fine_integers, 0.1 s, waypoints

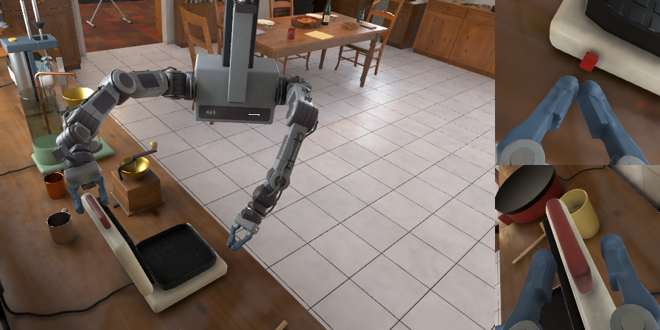R 663 -344 1223, 83 40 -39, 36 -92 -17, 38. L 531 -7 953, 59 -53 -61, -67 -74 0, 1. Camera 1316 -87 1791, -82 10 -56, 6 99 9
66302,-34388,122341,-23480,-3037,-14865,3821,53107,-668,95317,23920,-9301,11780,86

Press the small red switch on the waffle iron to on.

62129,-37114,124341,-23541,-3130,-14905,7180,49312,2593,100317,23920,-9400,11631,5140
